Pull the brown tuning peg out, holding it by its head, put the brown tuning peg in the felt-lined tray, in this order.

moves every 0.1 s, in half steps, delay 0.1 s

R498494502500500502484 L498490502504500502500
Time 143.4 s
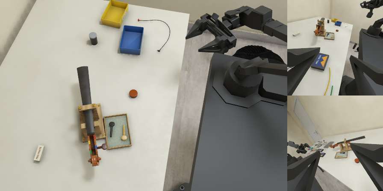C561 R542671386418514445448517583066 L502698253494535594599511503066

R490502497498500500500
R477514492496500496500
R458526480497500492500
R443534467499500490500 L500490502502500500500
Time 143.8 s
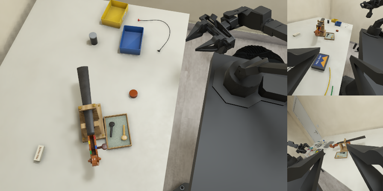C561 R540672385418515445448518583050 L502698253494535594599511503066

R432536455503500488500
R427534447507500489500
R423536439509500487500 L498490502
R420536432511502487500
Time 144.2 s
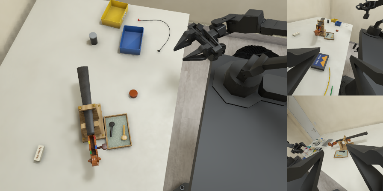C561 R530678377419523446449519584050 L502698253494535594599510502066

R417534424513504485500
R418532414516504483500
R415534404516506481500
R413534395518508480500
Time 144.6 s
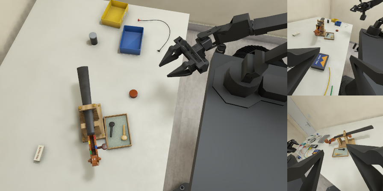C561 R518685366420534450453516587050 L502698253494535594599511502066

R412538389520510478500
R414540386520512476500
R414544384521514472500
R414546386521516472500
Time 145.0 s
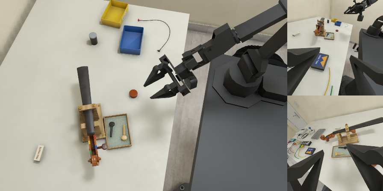C561 R505692349423550461460511591050 L502698253494535594599511502066

R412546387521516472500
R408544391521516472500
R409548395521516470500
R412550405519516470500
